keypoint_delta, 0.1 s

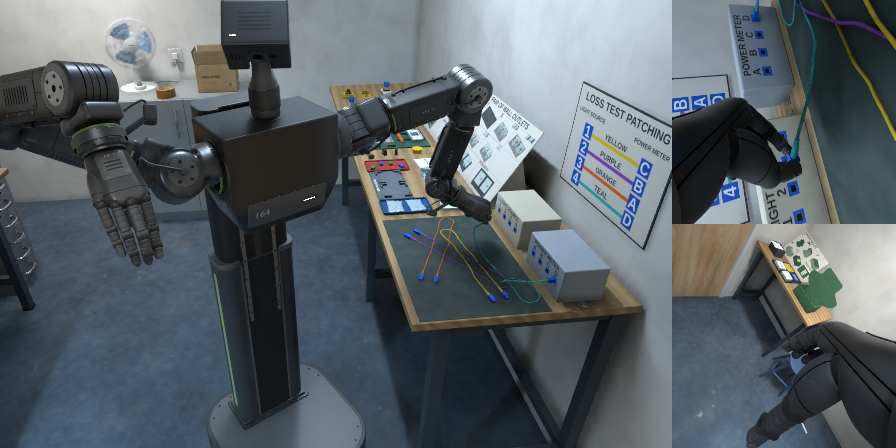R -261 353 558, 0 100 0, 57 0 -82, 81, tips 13 -10 103, 18 89 104, 3 90 105, -11 90 102, -24 88 86. L 432 765 1276, 53 70 49, -68 0 74, 2, tips 13 -28 105, 13 -48 106, 6 -37 56, -8 -35 50, -18 -34 45. Base. Camera 836, -1 52 86, 100 1 0

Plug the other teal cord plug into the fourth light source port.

R500500500500500500500500500 L500499508527499470516499472t501490497i501509497m500500499r500499499l500499499 B500500500
